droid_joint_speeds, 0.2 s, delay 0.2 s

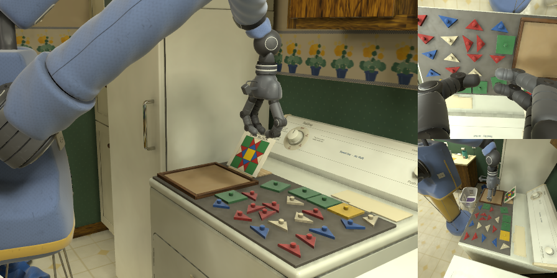R joints 134 23 -122 107 -66 35 66, 712 -72 217, 0 0 -100, -25 97 0, 24, tips 0 -24 158, 15 23 160, -15 23 160. Torso joints 646. Base. Camera 153 -1168 523, 33 91 -25, 94 -33 1

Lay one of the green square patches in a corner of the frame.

[-0.24, -0.06, -0.19, -0.33, 0.11, -0.11, -0.26, 0.84, 0.000, 0.000, 0.000, 0.000, 0.000, 0.000, 0.000, 0.000, 0.000, 0.001, 0.000, 0.000, 0.00]
